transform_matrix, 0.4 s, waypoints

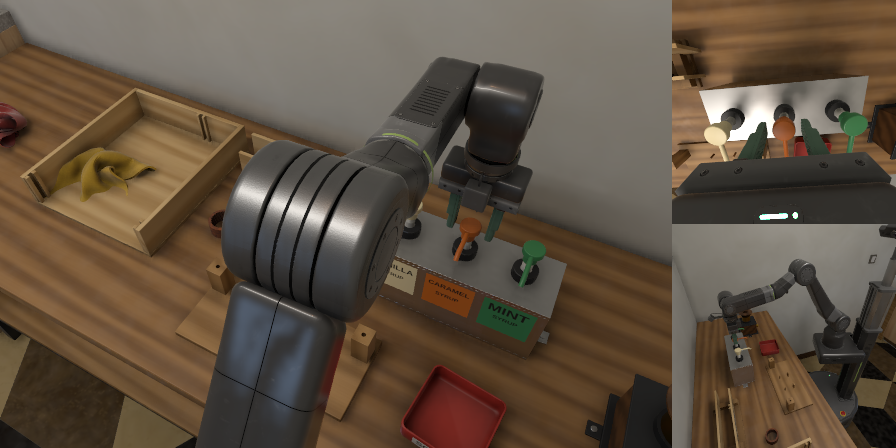R 675 166 204, 0 0 -100, 32 -95 0, 48. Camera 184 -73 805, 44 48 -76, 73 -68 -1
matrix: 0.946 0.324 -0.001 0.675 0.324 -0.946 0.001 0.166 -0.001 -0.001 -1.000 0.204; gripper: 0.048

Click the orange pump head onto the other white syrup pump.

matrix: 0.946 0.323 -0.003 0.673 0.323 -0.946 0.001 0.165 -0.003 -0.002 -1.000 0.226; gripper: 0.070
